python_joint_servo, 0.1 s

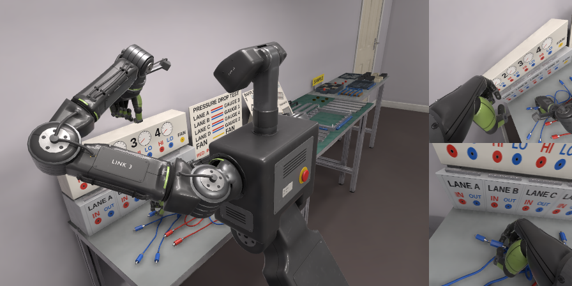R joints 59 10 -86 104 22 -81 118, 430 121 46, 2 48 -87, 96 -24 -11, 2, tips 17 34 106, 19 57 108, 6 45 62, -10 43 56, -22 42 51. L joints 125 45 -75 114 94 -103 69, 395 158 437, 0 0 -100, -100 0 0, 4, tips 17 -33 106, 18 -61 108, 6 -44 74, -10 -40 66, -22 -39 60. Torso joints 428. Base. Camera -363 602 738, 63 -66 -42, -74 -67 -6
right.servo_j([1.029, 0.176, -1.501, 1.819, 0.391, -1.416, 2.055])
right.gripper.move(0.002)
right.move_thumb(0.017, 0.034, 0.106)
right.move_index(0.019, 0.057, 0.108)
right.move_middle(0.006, 0.045, 0.062)
right.move_ring(-0.010, 0.043, 0.056)
right.move_little(-0.022, 0.042, 0.051)
left.servo_j([2.181, 0.789, -1.310, 1.984, 1.644, -1.797, 1.201])
left.gripper.move(0.004)
left.move_thumb(0.017, -0.033, 0.106)
left.move_index(0.018, -0.061, 0.108)
left.move_middle(0.006, -0.044, 0.074)
left.move_ring(-0.010, -0.040, 0.066)
left.move_little(-0.022, -0.039, 0.060)
torso.move(0.428)
base.move(0.000, 0.000, 0.000)

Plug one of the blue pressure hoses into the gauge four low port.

right.servo_j([1.051, 0.149, -1.552, 1.756, 0.397, -1.228, 1.904])
right.gripper.move(0.000)
right.move_thumb(0.020, 0.055, 0.092)
right.move_index(0.023, 0.034, 0.091)
right.move_middle(0.007, 0.045, 0.062)
right.move_ring(-0.010, 0.043, 0.055)
right.move_little(-0.021, 0.041, 0.051)
left.servo_j([2.182, 0.788, -1.309, 1.981, 1.645, -1.798, 1.200])
left.move_little(-0.021, -0.039, 0.060)
torso.move(0.427)
